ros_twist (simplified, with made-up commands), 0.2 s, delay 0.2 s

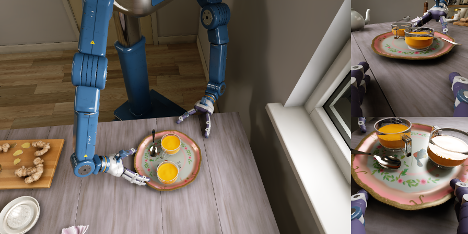R 423 -469 17, 39 67 -63, 88 -47 5, 126, tips 0 -75 145, 12 74 147, -12 76 146. L 476 -181 17, 12 -95 -29, -99 -11 -7, 126, tips 0 75 145, 12 -74 147, -12 -74 147. Camera 801 -699 880, -39 47 -79, 77 63 0

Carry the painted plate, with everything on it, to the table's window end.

right_twist: {linear: {x: 0.022, y: 0.051, z: 0.000}, angular: {x: 0.05, y: 0.00, z: 0.13}}
right_gripper: {position: 0.126}
right_thumb: {thumb_x: 0.000, thumb_y: 0.000, thumb_z: 0.000}
right_index: {index_x: 0.000, index_y: 0.000, index_z: 0.000}
right_middle: {middle_x: 0.000, middle_y: 0.000, middle_z: 0.000}
left_twist: {linear: {x: 0.002, y: -0.023, z: 0.000}, angular: {x: 0.00, y: 0.00, z: 0.00}}
left_gripper: {position: 0.126}
left_thumb: {thumb_x: 0.000, thumb_y: 0.000, thumb_z: 0.000}
left_index: {index_x: 0.000, index_y: 0.000, index_z: 0.000}
left_middle: {middle_x: 0.000, middle_y: 0.000, middle_z: 0.000}
